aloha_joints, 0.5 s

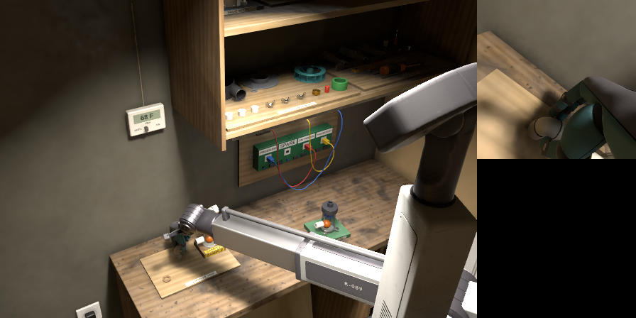R joints -50 83 255 -21 -52 37, 618 615 51, 0 0 -100, 93 37 0, 32, tips 15 23 122, 24 69 123, 6 72 123, -9 31 79, -18 32 71. Torso joints 696. Base. Camera -612 549 1160, 84 -10 -53, -11 -99 0
[-0.869, 1.457, 0.255, -0.366, -0.902, 0.638, 0.35, 0.015, 0.023, 0.122, 0.024, 0.069, 0.123, 0.006, 0.072, 0.123, -0.009, 0.031, 0.079, -0.018, 0.032, 0.071, 0.696, 0.000, 0.000, 0.000]

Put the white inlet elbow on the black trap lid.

[-0.869, 1.457, 0.255, -0.366, -0.902, 0.638, 0.08, 0.016, 0.040, 0.118, 0.023, 0.058, 0.122, 0.006, 0.062, 0.121, -0.009, 0.031, 0.076, -0.017, 0.031, 0.069, 0.696, 0.000, 0.000, 0.000]
